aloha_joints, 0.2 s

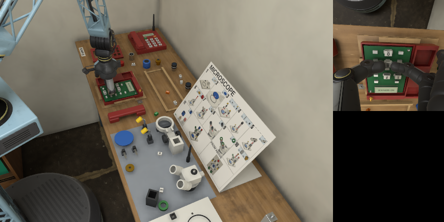R joints 15 37 22 129 -37 18 -29, 552 47 48, 2 4 -100, 38 92 4, 9, tips 0 -18 158, 30 110 168, 0 14 160, -30 110 168. Torso joints 492. Base. Camera 21 -802 933, 51 46 -72, 70 -71 5
[0.263, 0.649, 0.388, 2.255, -0.654, 0.318, -0.501, 0.06, 0.000, -0.018, 0.158, 0.030, 0.110, 0.168, 0.000, 0.014, 0.160, -0.030, 0.110, 0.168, 0.492, 0.000, 0.000, 0.000]

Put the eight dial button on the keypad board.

[0.255, 0.656, 0.378, 2.254, -0.659, 0.310, -0.496, 0.00, 0.000, -0.017, 0.157, 0.030, 0.109, 0.169, 0.000, 0.010, 0.159, -0.030, 0.109, 0.169, 0.492, 0.000, 0.000, 0.000]
